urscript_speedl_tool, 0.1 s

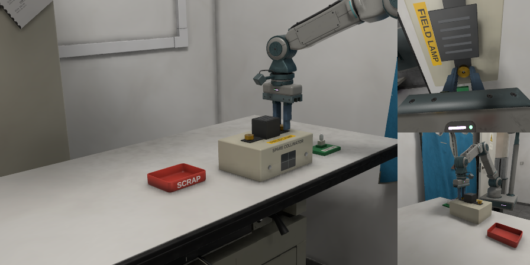R 233 319 1345, 1 100 0, -64 0 77, 24. Camera 431, -1 24 97, 100 4 0

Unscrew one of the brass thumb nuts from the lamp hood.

speedl(in_tool([-0.002, 0.007, 0.000, 0.09, 0.04, -2.23]), a=5)
rq_move(221)
